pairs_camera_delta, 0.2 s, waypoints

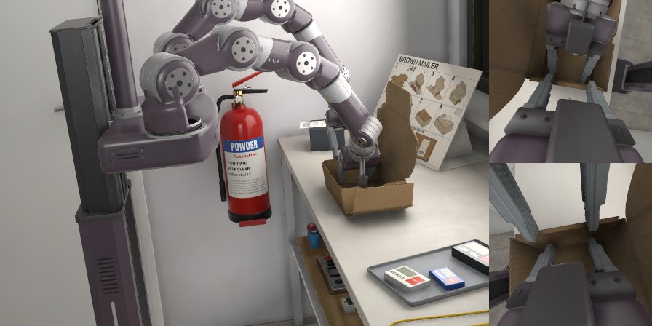R 301 31 1935, 1 49 87, 99 -13 6, 66. L 288 -29 1945, 14 96 -26, -99 12 -7, 67. Base. Camera 676, -10 -95 -30

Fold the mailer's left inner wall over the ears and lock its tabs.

R: position x=+0 y=-2 z=+7 rotation rx=+0.4 ry=-0.1 rz=+0.0 | L: position x=+0 y=+13 z=-1 rotation rx=-0.2 ry=+0.2 rz=-0.7 | base forward=+0 left=+0 turn_left=+0.0
